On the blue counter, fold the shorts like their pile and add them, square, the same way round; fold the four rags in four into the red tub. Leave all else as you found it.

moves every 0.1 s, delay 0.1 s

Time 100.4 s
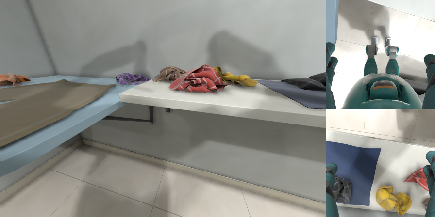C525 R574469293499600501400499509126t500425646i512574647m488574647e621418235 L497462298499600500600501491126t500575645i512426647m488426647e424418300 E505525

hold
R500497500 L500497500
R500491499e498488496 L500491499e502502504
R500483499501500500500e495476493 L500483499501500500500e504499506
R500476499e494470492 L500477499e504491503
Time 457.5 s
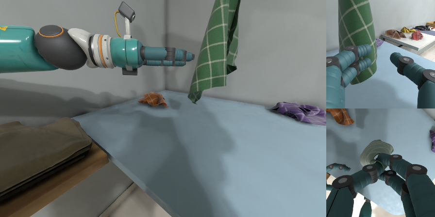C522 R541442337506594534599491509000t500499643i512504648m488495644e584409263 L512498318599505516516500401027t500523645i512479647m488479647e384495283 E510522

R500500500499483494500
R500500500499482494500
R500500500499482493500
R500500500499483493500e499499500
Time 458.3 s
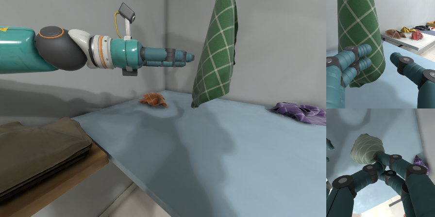C522 R541442337506594534577474559000t500499643i512503648m488495644e584411264 L512498318599505516516500401027t500523645i512479647m488479647e384496283 E510522

R501499500499483494500
R500500500499482494500
R500500500498482494500e499499500
R500500500498483494500
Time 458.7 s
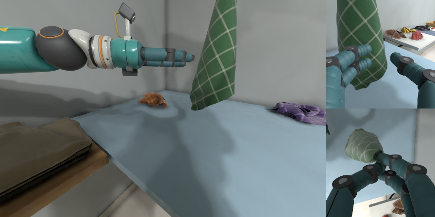C522 R541442337506594534556469577000t500499643i512503648m488495644e585412265 L512498318599505516516500401027t500523645i512479647m488479647e384496283 E510522

R499499500499483494500
R500501500499482493500
R500500500499482493500
R500500500499482494500
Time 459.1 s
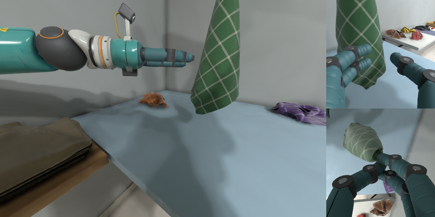C522 R541442337506594534530466589000t500499643i512503647m488495644e585412265 L512498318599505516516500401027t500523645i512479647m488479647e384496282 E510522

R500500500499483494500
R500500500498483494500
R499500500498482494500
R500500500499482494500
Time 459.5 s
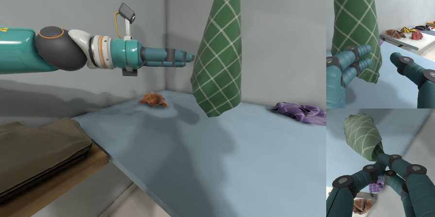C522 R541442337506594533502466594000t500500643i512503647m488495644e585413266 L512498318599505516516500401027t500523645i512479647m488479647e384496282 E510522

R500500500499483493500e500499498
R500500500499483493500
R500500500499482494500
R500500500498482494500
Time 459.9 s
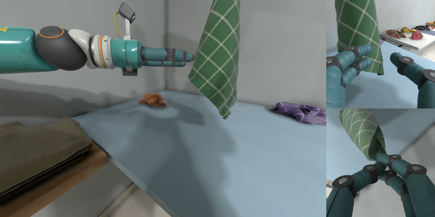C522 R541442337506594534473469591000t500500643i512502647m488495644e585414266 L512498318599505516516500401027t500523645i512479647m488479647e384496283 E510522

R500500500498483494500
R500500500499483494500
R500500500499482494500
R500500500499482494500
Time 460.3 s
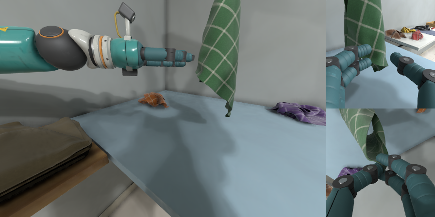C522 R541442337506594534447474581000t500500643i512502647m488495644e586415267 L512498318599505516516500401027t500523645i512479647m488479647e384496283 E510522

R500500500499482493500e499498499
R500500500498482493500
R499499500498483494500
R500500500499483494500
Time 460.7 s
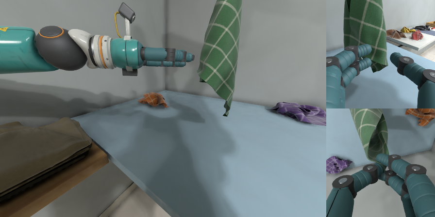C522 R541442337506594533425482563000t500500643i512502647m488495644e585415267 L512498318599505516516500401027t500523645i512479647m488479647e384496283 E510522

R500500500499482494500
R500500500499482494500
R500500500499482493500
R500500500498482493500
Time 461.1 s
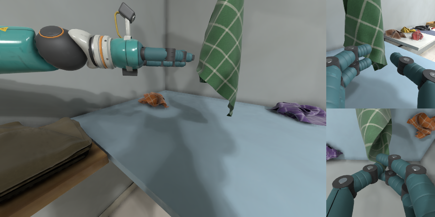C522 R541442337506594534409491541000t500500643i512502647m488495644e586416268 L512498318599505516516500401027t500523645i512479647m488479647e384496283 E510522

R500500500498483494500
R500500500499483494500
R500500500499482494500e501499499
R500500500499482494500
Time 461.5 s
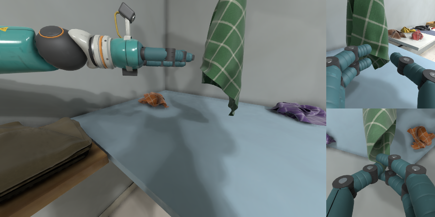C522 R541442337506594534401501515000t500500643i512502647m488495644e586417269 L512498318599505516516500401027t500523645i512479647m488479647e384496283 E510522

R500499500499482494500
R500501500498482493500
R500500500499483493500
R500500500499483494500
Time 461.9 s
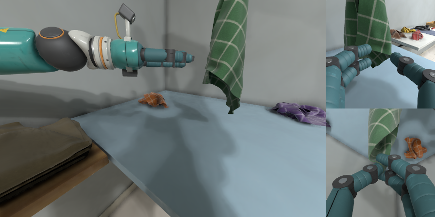C522 R541443337506594533401511488000t500500643i512502647m488495644e586417269 L512498318599505516516500401027t500523645i512479647m488479647e384496282 E510522

R500500500499482494500
R500500500499483494500
R500500500499490496500
hold
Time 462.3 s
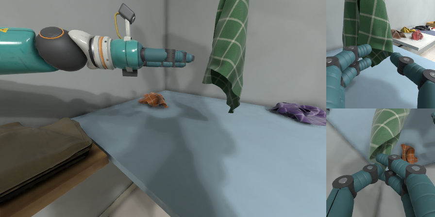C522 R541443337506594534409519464000t500500643i512501647m488495643e586418269 L512498318599505516516500401027t500523645i512479647m488479647e384496282 E510522

hold
hold
hold
R500500500499492497500e500499498
R500500500499484494500
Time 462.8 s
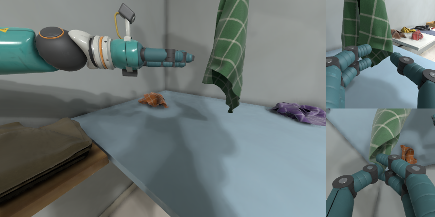C522 R541443337506594534409519463000t500500643i512501647m488495643e586418269 L512498318599505516516500401027t500523645i512479647m488479647e384496282 E510522

R500499500499482494500
R500499499499483494500
R501500500499483494500
R500500500499482494500
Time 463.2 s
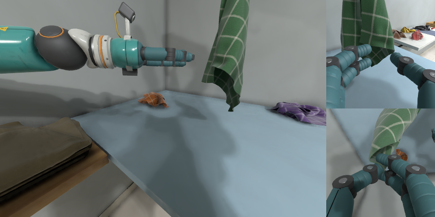C522 R541442337506594534423526442000t500500643i512501647m488495643e586418269 L512498318599505516516500401027t500523645i512479647m488479647e384495283 E510522

R500500500498482493500
R500500500498482493500e499498499
R499500500499482494500
R500500500499482494500
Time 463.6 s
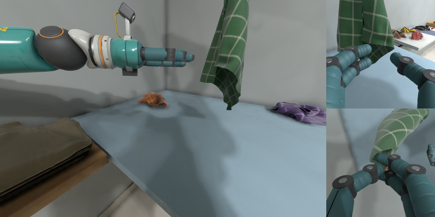C522 R541442337506594533445531423000t500500643i512501647m488495643e586418270 L512498318599505516516500401027t500523645i512479647m488479647e384496282 E510522

R500501500499483494500
R500500500499483494500
R500500500499482493500
R500500500499482493500
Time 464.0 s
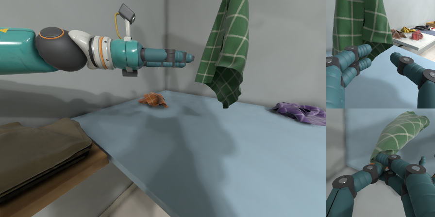C522 R541442337506594534470534411000t500500643i512501647m488495643e586419270 L512498318599505516516500401027t500523645i512479647m488479647e384496282 E510522

R500500500498482494500
R500500500498482494500
R500500500499483494500
R500500500499483494500e500498498
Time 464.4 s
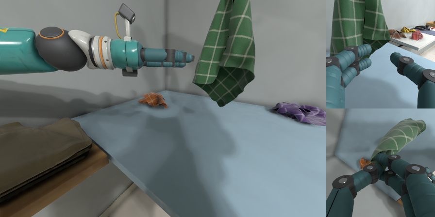C522 R541443337506594533499533406000t500500643i512501647m488495643e586420271 L512498318599505516516500401027t500523645i512479647m488479647e384496282 E510522

R500499500499482494500
R500499500499482494500
R500500500499482494500
R500501500499482493500
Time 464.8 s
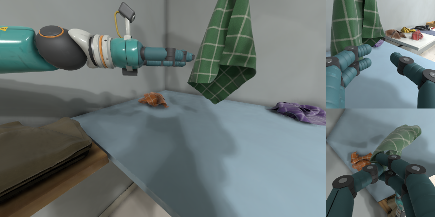C522 R541442337506594534527531409000t500500643i512501647m488495643e586419270 L512498318599505516516500401027t500523645i512479647m488479647e384495283 E510522

R500500500499483493500
R500499500499483494500
R500500500499486495500
R500500500499490497500
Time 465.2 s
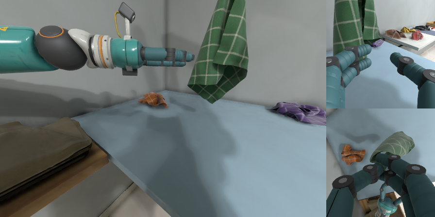C522 R541442337506594534553526419000t500500643i512501647m488495643e586420271 L512498318599505516516500401027t500523645i512479647m488479647e384495283 E510522

R500500500499495498500
R500500500
hold
hold
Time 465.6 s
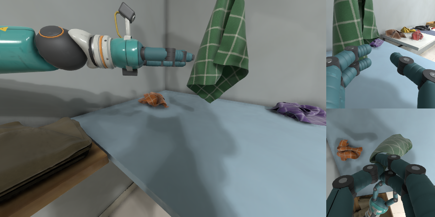C522 R541442337506594533561523424000t500500643i512501647m488495643e586420271 L512498318599505516516500401027t500523645i512479647m488479647e384495283 E510522

hold
hold
hold
hold
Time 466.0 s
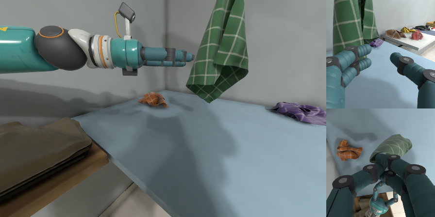C522 R541442337506594533561523424000t500500643i512501647m488495643e586420271 L512498318599505516516500401027t500523645i512479647m488479647e384495283 E510522

hold
hold
hold
hold
hold
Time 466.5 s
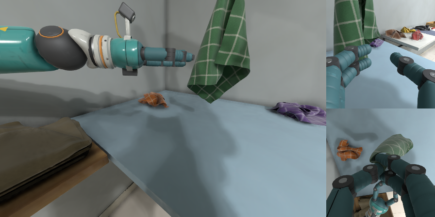C522 R541442337506594533561523424000t500500643i512501647m488495643e586420271 L512498318599505516516500401027t500523645i512479647m488479647e384495283 E510522

hold
hold
hold
hold
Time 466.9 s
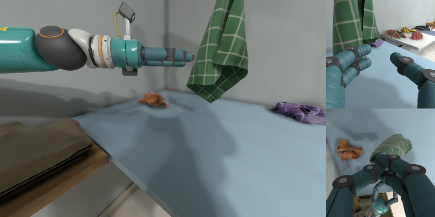C522 R541442337506594533561523424000t500500643i512501647m488495643e586420271 L512498318599505516516500401027t500523645i512479647m488479647e384495283 E510522

hold
L503500501t500504500i500495500m500495500
L506500502
L509499503500501500500
L512499504
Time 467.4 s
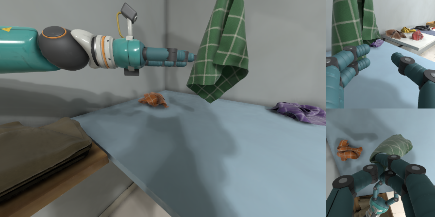C522 R541442337506594533561523424000t500500643i512501647m488495643e586420271 L513498319599505516516500401033t500526646i512475647m488475647e385495284 E510522

L513500504500501500500
L512500504500501500500
L512499504500501500500
L513499505500502500500
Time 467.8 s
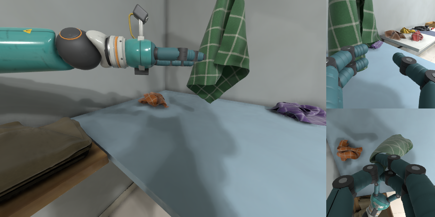C522 R541442337506594533561523424000t500500643i512501647m488495643e586420271 L519498321599505514514500401036t500527645i512474647m488474647e391495289 E510522

L513500505
L512500505500501500500
L512499504500501500500
L513500504
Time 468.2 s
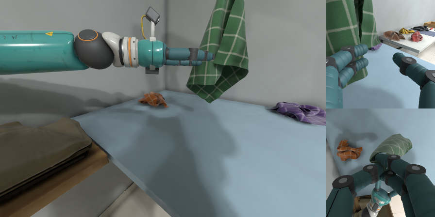C522 R541442337506594533561523424000t500500643i512501647m488495643e586420271 L524498323599505512512500401036t500527645i512474647m488474647e395496292 E510522

L513499504500501500500
L512499505500502500500
L510500508500503500500e513508504
L507501510500503500500e513513501
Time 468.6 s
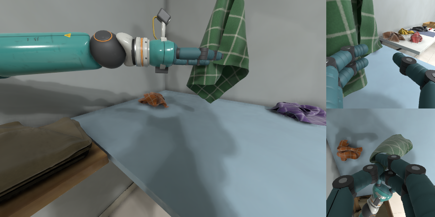C522 R541442337506594533561523424000t500500643i512501647m488495643e586420271 L530497324599505510510500400036t500527645i512474647m488474647e401497295 E510522

L506500512500503499500e514517500
L506501512500504499500e516518500
L505500513500504499500
L505500513500504499500
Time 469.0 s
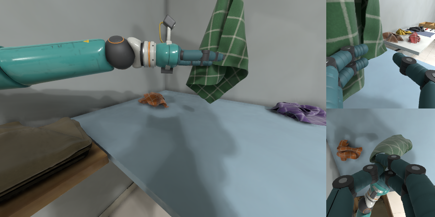C522 R541442337506594533561523424000t500500643i512501647m488495643e586421271 L533498329600504504504500400036t500527645i512474647m488474647e407504296 E510522

L505501513500504500500
L504500512500504500500
L502500510500503500500
L501500507500502500500
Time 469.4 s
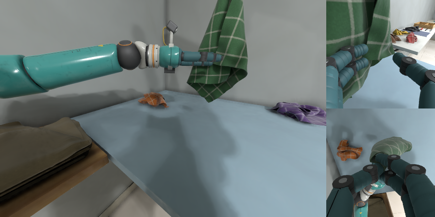C522 R541442337506594533561523424000t500500643i512501647m488495643e586420271 L535498335600503497497500400036t500527645i512474647m488474647e414508297 E510522

L500500504
L500500501
hold
hold
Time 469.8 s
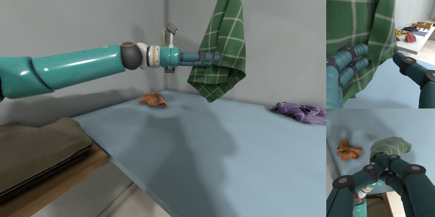C522 R541442337506594533561523424000t500500643i512501647m488495643e586420271 L535498337600503496496500400036t500527645i512474647m488474647e416508297 E510522

hold
hold
hold
hold
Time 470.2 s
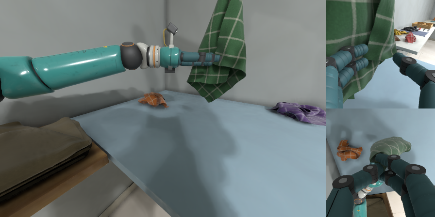C522 R541442337506594533561523424000t500500643i512501647m488495643e586420271 L535498337600504496496500400036t500527645i512474647m488474647e416508297 E510522

hold
hold
hold
hold
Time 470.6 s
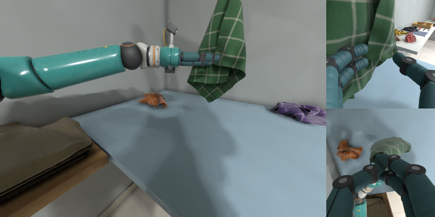C522 R541442337506594533561523424000t500500643i512501647m488495643e586420271 L535498337600504496496500400036t500527645i512474647m488474647e416508297 E510522

hold
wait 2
L500500502500501500500t500504500i500497500m500497500
L500500504500502500500t500505500i500495500m500495500
L500500506500503500500
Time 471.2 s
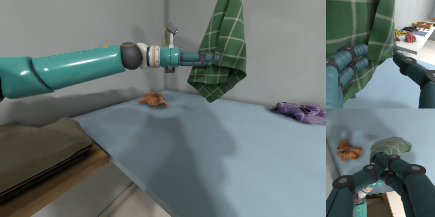C522 R541442337506594533561523424000t500500643i512501647m488495643e586420271 L535498337600504495495500400037t500528646i512473647m488473647e417508297 E510522

L500500507500503500500
L502500507500504500500m500499499
L504500506500505500500
L506500504500505500500
